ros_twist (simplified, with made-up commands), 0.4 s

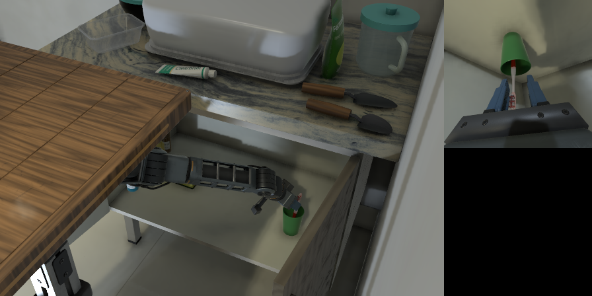R 968 -322 383, 57 -27 -77, 43 90 1, 38. Camera -148 -586 1495, 71 33 -62, 43 -90 0

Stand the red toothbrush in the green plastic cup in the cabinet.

twist: {linear: {x: -0.150, y: 0.068, z: 0.116}, angular: {x: -0.01, y: 0.02, z: 0.00}}
gripper: {position: 0.093}
